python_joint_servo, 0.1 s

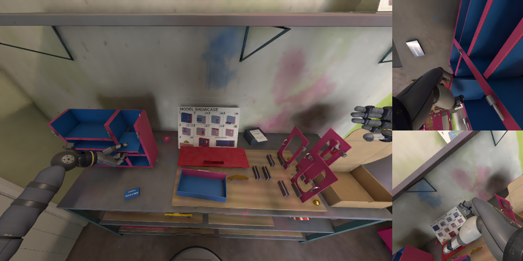R joints 0 48 65 136 -90 88 -98, 366 -367 1386, 52 78 -33, 82 -57 -4, 96, tips 15 -12 123, 21 106 124, 4 106 125, -13 107 122, -28 104 102. L joints -3 51 5 99 86 -56 135, 547 362 1065, 76 -65 -1, 1 0 100, 13, tips 15 -33 124, 23 -61 126, 6 -62 125, -10 -40 66, -21 -39 60. Torso joints 852. Base. Camera 133 2 1569, 73 2 -68, 3 -100 0
right.servo_j([-0.009, 0.846, 1.140, 2.380, -1.566, 1.536, -1.715])
right.gripper.move(0.096)
right.move_thumb(0.015, -0.012, 0.123)
right.move_index(0.021, 0.106, 0.124)
right.move_middle(0.004, 0.106, 0.125)
right.move_ring(-0.013, 0.107, 0.122)
right.move_little(-0.028, 0.104, 0.102)
left.servo_j([-0.047, 0.887, 0.091, 1.734, 1.502, -0.980, 2.360])
left.gripper.move(0.013)
left.move_thumb(0.015, -0.033, 0.124)
left.move_index(0.023, -0.061, 0.126)
left.move_middle(0.006, -0.062, 0.125)
left.move_ring(-0.010, -0.040, 0.066)
left.move_little(-0.021, -0.039, 0.060)
torso.move(0.852)
base.move(0.000, 0.000, 0.000)

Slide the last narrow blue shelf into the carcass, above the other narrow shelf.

left.servo_j([-0.049, 0.888, 0.093, 1.737, 1.503, -0.980, 2.359])
left.move_index(0.023, -0.060, 0.126)
left.move_middle(0.006, -0.061, 0.125)
left.move_ring(-0.010, -0.040, 0.065)
left.move_little(-0.021, -0.039, 0.059)
